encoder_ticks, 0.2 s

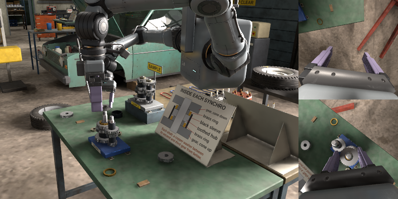R joints 81 69 -92 120 -54 2 -111, 440 -219 217, 17 47 -87, 94 -34 0, 57. L joints 144 39 -139 95 -78 38 131, 500 343 446, 0 0 -100, 0 100 0, 94. Torso joints 552. Base. Camera 529 1132 732, -22 -92 -34, -97 22 1
2969,2829,996,3408,1433,2074,784,57,3685,2497,466,3125,1156,2478,3543,94,552,0,0,2048

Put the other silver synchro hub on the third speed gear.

2967,2830,995,3407,1436,2072,783,47,3685,2497,466,3125,1156,2478,3543,94,552,0,0,2048
